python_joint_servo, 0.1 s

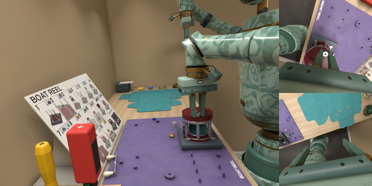R joints 143 52 -97 112 -104 133 -166, 392 -237 371, 0 0 -100, 0 -100 0, 110. L joints 92 74 -82 129 125 -112 -163, 391 314 133, 0 0 -100, 96 28 0, 16. Torso joints 267. Base. Camera 446 907 358, 21 -95 -24, -98 -19 -10
right.servo_j([2.500, 0.912, -1.684, 1.954, -1.815, 2.321, -2.897])
right.gripper.move(0.110)
left.servo_j([1.612, 1.287, -1.423, 2.250, 2.182, -1.953, -2.836])
left.gripper.move(0.016)
torso.move(0.267)
base.move(0.000, 0.000, 0.000)

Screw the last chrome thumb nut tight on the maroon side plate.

right.servo_j([2.500, 0.913, -1.684, 1.955, -1.815, 2.321, -2.897])
left.servo_j([1.614, 1.284, -1.423, 2.251, 2.185, -1.955, -2.831])
left.gripper.move(0.029)
